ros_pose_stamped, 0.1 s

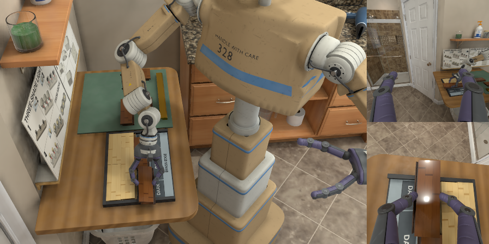R 456 -99 55, 40 26 -88, 73 -67 13, 43, tips 0 -29 146, 0 31 146. L 371 378 467, 65 -76 -7, -76 -65 2, 126, tips 0 75 146, 0 -74 147. Base. Camera 952 498 1119, -54 -46 -71, -66 75 1
right_pose: {position: {x: 0.4562, y: -0.0989, z: 0.0550}, orientation: {x: -0.881, y: -0.402, z: -0.245, w: 0.037}}
right_gripper: {position: 0.0434}
right_thumb: {thumb_x: 0.0000, thumb_y: -0.0294, thumb_z: 0.1456}
right_index: {index_x: 0.0000, index_y: 0.0306, index_z: 0.1462}
left_pose: {position: {x: 0.3709, y: 0.3777, z: 0.4667}, orientation: {x: 0.668, y: -0.299, z: 0.616, w: 0.293}}
left_gripper: {position: 0.1261}
left_thumb: {thumb_x: 0.0000, thumb_y: 0.0746, thumb_z: 0.1460}
left_index: {index_x: 0.0000, index_y: -0.0741, index_z: 0.1465}
base: {forward: 0.0000, left: 0.0000, turn_left: 0.000}

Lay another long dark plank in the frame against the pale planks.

right_pose: {position: {x: 0.4585, y: -0.1046, z: 0.0469}, orientation: {x: -0.881, y: -0.404, z: -0.245, w: 0.036}}
right_gripper: {position: 0.0285}
right_thumb: {thumb_x: 0.0000, thumb_y: -0.0049, thumb_z: 0.1376}
right_index: {index_x: 0.0000, index_y: -0.0052, index_z: 0.1323}
left_pose: {position: {x: 0.3708, y: 0.3775, z: 0.4668}, orientation: {x: 0.667, y: -0.299, z: 0.616, w: 0.293}}
